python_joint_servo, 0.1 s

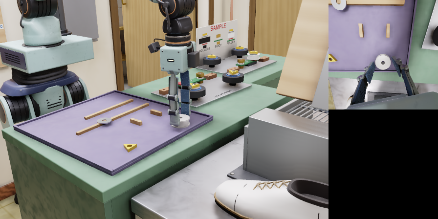R joints 1 57 7 64 -7 59 -13, 672 28 42, 1 0 -100, -34 94 0, 61. Torso joints 428. Base. Camera 1318 -659 417, -67 65 -36, 71 71 -4
arm.servo_j([0.020, 0.998, 0.125, 1.109, -0.124, 1.032, -0.234])
arm.gripper.move(0.061)
torso.move(0.428)
base.move(0.000, 0.000, 0.000)

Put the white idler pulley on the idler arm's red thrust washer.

arm.servo_j([0.020, 1.012, 0.124, 1.112, -0.125, 1.014, -0.233])
